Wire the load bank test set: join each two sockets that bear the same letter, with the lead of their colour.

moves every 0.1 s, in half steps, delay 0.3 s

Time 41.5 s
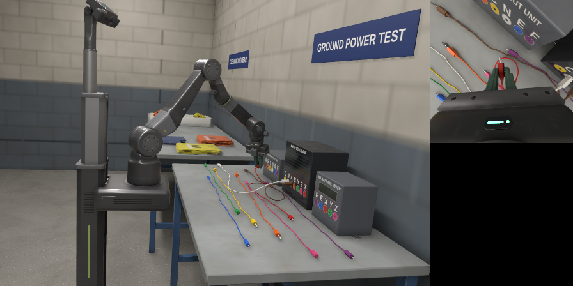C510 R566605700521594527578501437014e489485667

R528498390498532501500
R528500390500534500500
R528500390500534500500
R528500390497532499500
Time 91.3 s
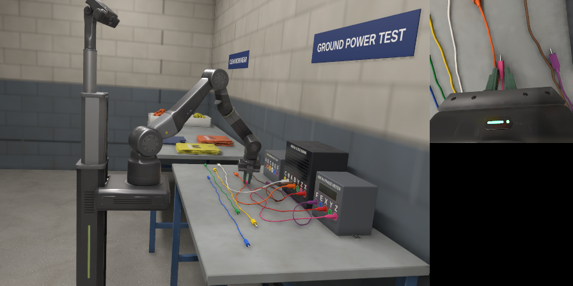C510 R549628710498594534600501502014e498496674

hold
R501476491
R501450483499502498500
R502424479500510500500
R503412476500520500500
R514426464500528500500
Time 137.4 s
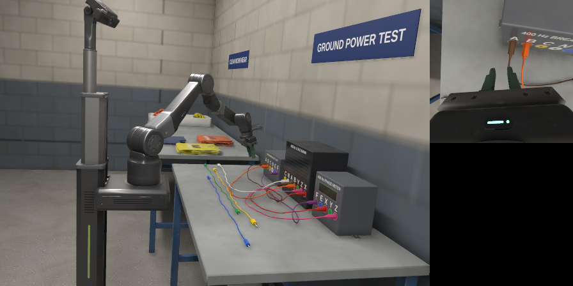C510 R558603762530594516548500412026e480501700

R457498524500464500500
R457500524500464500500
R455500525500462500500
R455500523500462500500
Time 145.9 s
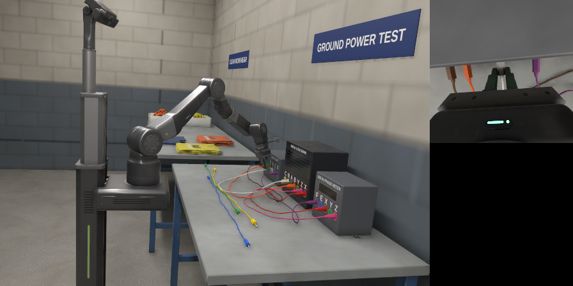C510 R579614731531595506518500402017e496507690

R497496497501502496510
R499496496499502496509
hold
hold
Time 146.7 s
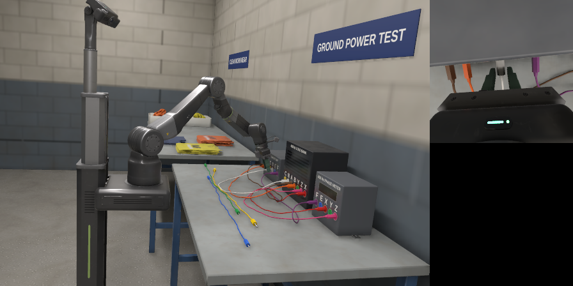C510 R579614730533594506518500402026e495505690

hold
hold
hold
R488476495
R475454495500498500496
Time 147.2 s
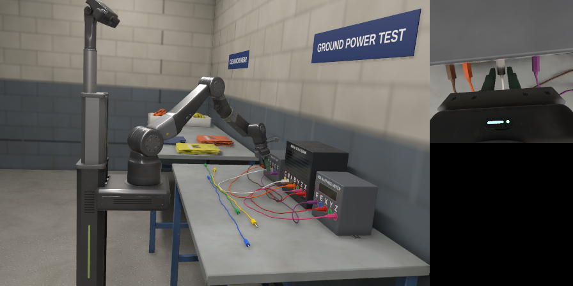C510 R579614731534594506518500402026e494505690

R448446502500490500500
R425454509500480500500
R419470524500472500500
R425486535501466502500
R431496541501464502500
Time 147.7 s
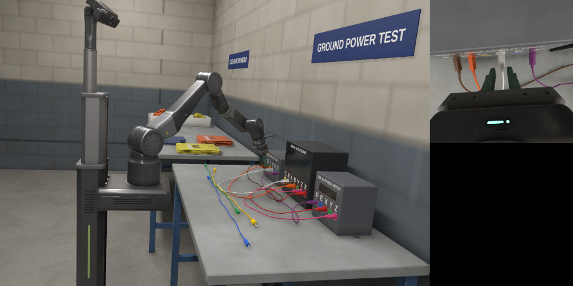C510 R571606731533594507523500403024e486495687

R436496542502464499500
R434498542500464500500
R436498544500462500500
R436500544501462502500
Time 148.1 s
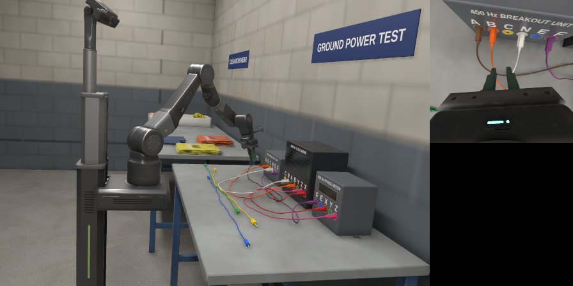C510 R556603739530594516546500411022e478490688

R436498544501464502500
R436498544500464500500
R434500544502462499500
R434500542502462499500
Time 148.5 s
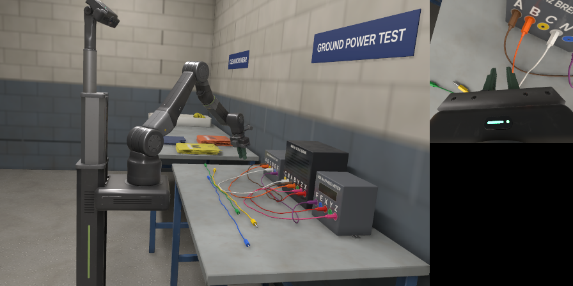C510 R542603749524594523569500428022e473488691

R436500542500464500500
R436500542501464502500
R434500542501464502500
R436500542500464500500
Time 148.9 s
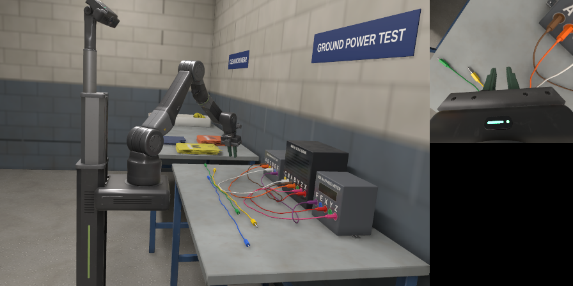C510 R529603760518594530586500450022e467488694

R434502542500462500500
R436506544500462500500
R438508543502464499500
R438516543501464502500
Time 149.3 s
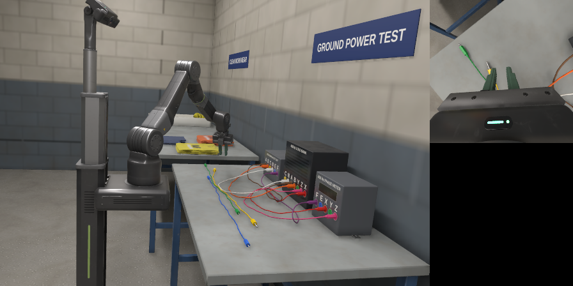C510 R513604771507594533598500479022e463488697

R441524544501464502500
R445538545500468500500
R453550542502474499500
R471552533502486499500
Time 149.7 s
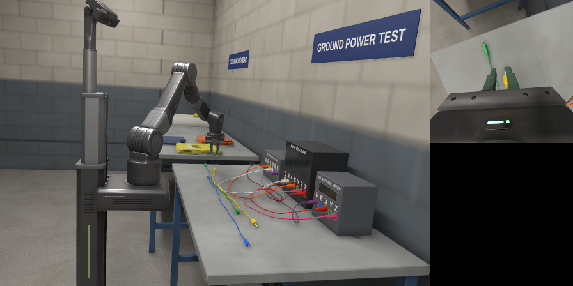C510 R500608781498594534600500506022e459493703

R487544519500494500500
R496524508
hold
hold
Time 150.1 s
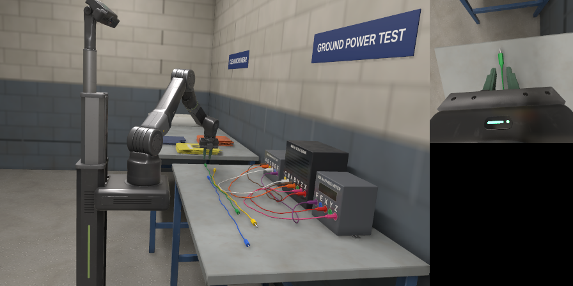C510 R494618788494594534598500518022e459501711

hold
hold
hold
R501498497
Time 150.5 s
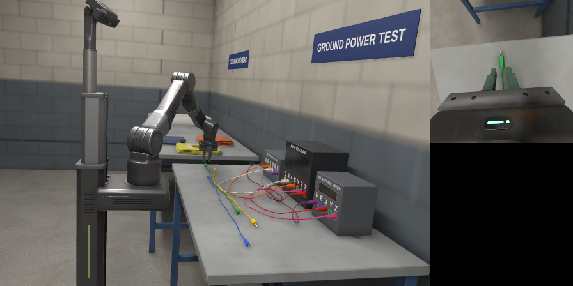C510 R493620789494594533598500519022e459502712

hold
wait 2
R497518505
R498536513
R497540516
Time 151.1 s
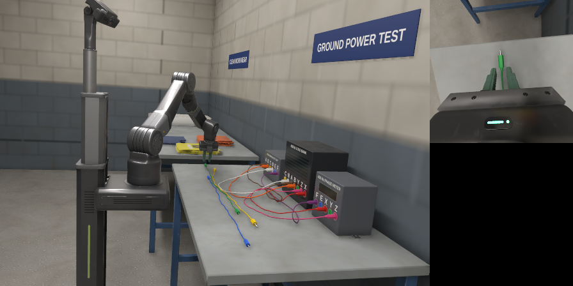C510 R494620789494594533598500519022e459502712

R497530511502502499500
R499516504
hold
R499498496
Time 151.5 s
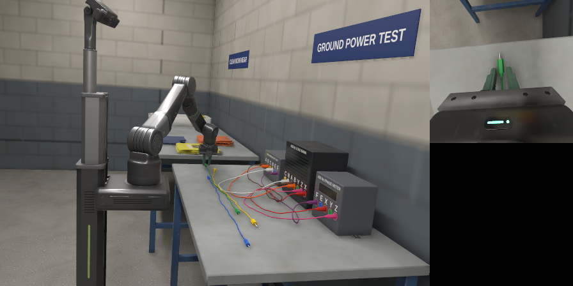C510 R493628792494594534598500518022e460508716

R497498497500500500478
hold
hold
hold
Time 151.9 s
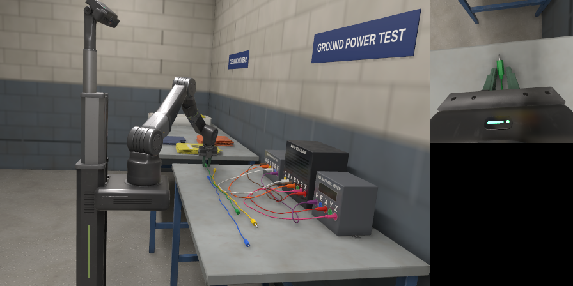C510 R493628792494594534598500518022e460508716

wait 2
R501474491
R503446482
R505418477500504500500
R508408472500508500500
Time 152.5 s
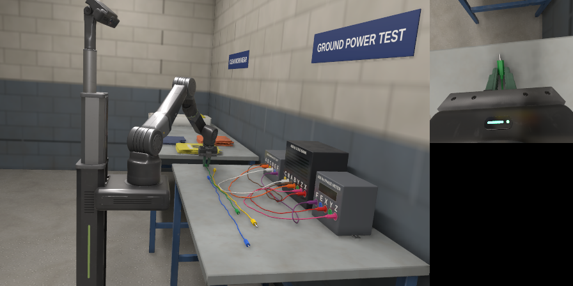C510 R493627792494594534598500518014e459507715

R525420452500512500500
R542444428500518500500
R552466414500524500500
R555482409500528500500
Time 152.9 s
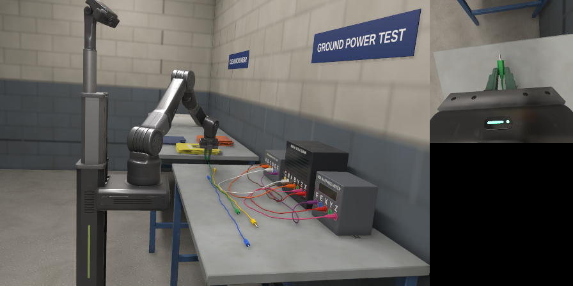C510 R495611787495594535599500514014e458494706

R558492406498530501500
R558496406498532501500
R559498408500532500500
R558500406500530500500
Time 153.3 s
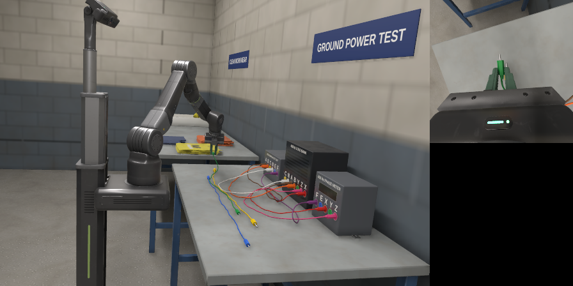C510 R506605768501594535600500495014e462486694

R558498406500530500500
R558498406499530498500
R558498406499532498500
R557500404498532501500
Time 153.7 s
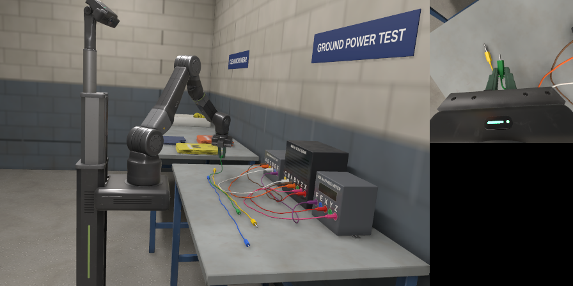C510 R521605745510594534595501470014e466481685

R557500404498530501500
R558498406500530500500
R558498406499530498500
R557498404499530498500
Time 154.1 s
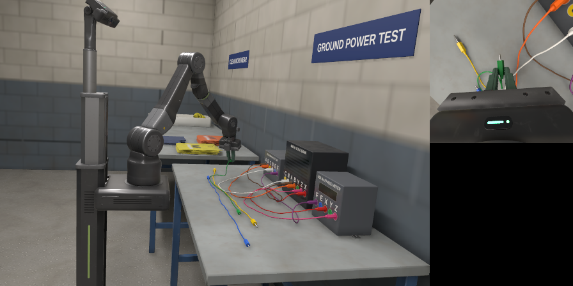C510 R533605725517594530586501449014e472479677

R556498405500532500500
R556498405500532500500
R556498405497530499500
R557500404497530499500
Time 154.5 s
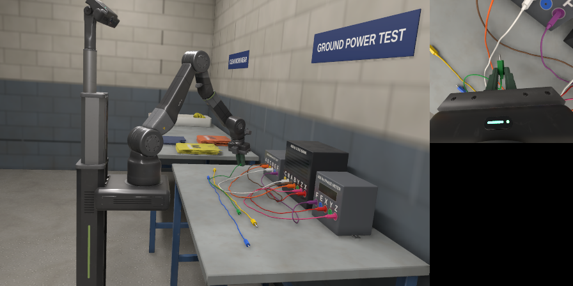C510 R544605707523594526574501432014e477478668

R557500404500532500500
R556498405500532500500
R556498406499530498500
R556500406499530498500
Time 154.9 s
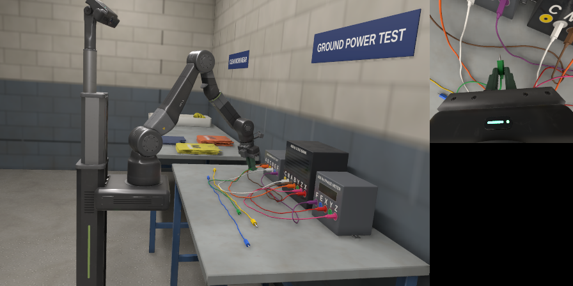C510 R556605686528594520556500417014e483478660

R557502410500530500500
R557504415500526500500
R555508423497522499500
R556514432497518499500
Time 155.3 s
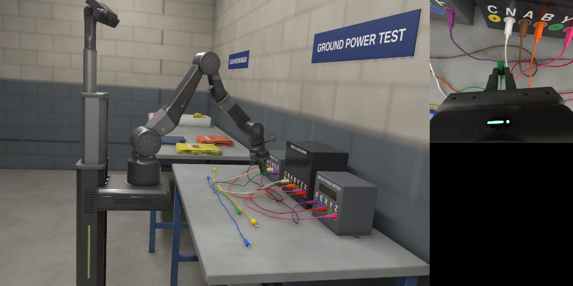C510 R569605666532594513536501407014e490480652

R558522446500512500500
R557528461500506500500
R546530481500504500500
R535526497
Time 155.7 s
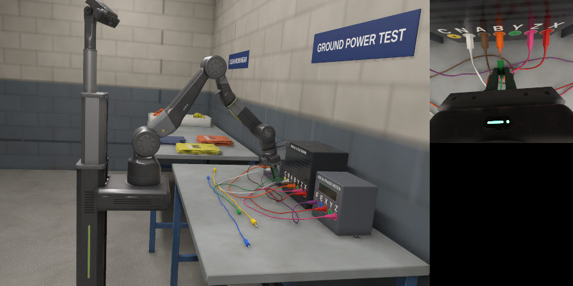C510 R583609649533594507520500402014e499486647

R518516503
R503504503499500498500
hold
hold
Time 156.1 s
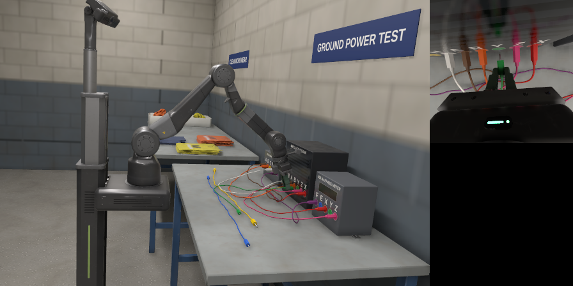C510 R591614646533594507518500402014e506493646

hold
hold
hold
R498498501
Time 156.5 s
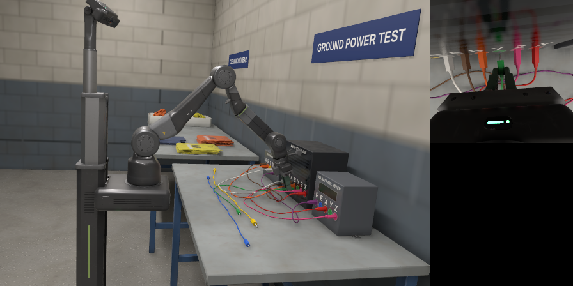C510 R591614646534594506518500402014e506493646

hold
hold
hold
R505498503
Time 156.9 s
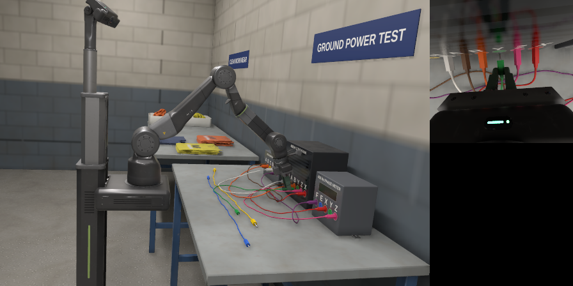C510 R591614647534594506518500402014e506493647

R514496504
R520496504
R525496505501500497500
R528498508
R530498507
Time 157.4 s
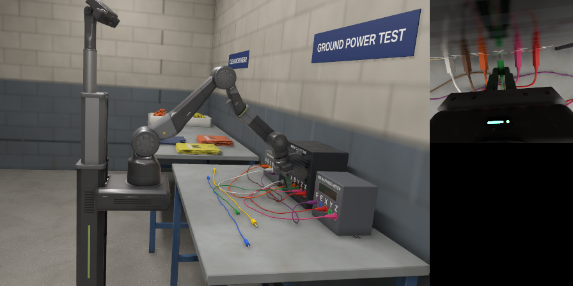C510 R593614647534594506518500402014e507494647

R527498506
hold
hold
R509498503
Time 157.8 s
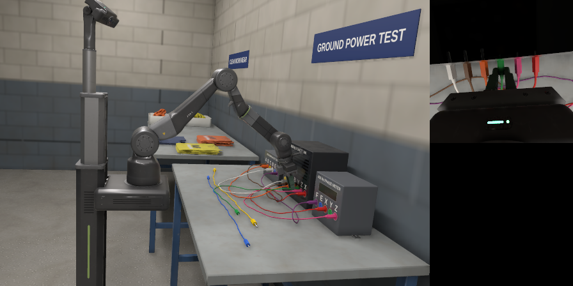C510 R595614647532595506518500402014e509496647

R500498500
R498498501
R498498501501500497510
R498498501499500498509
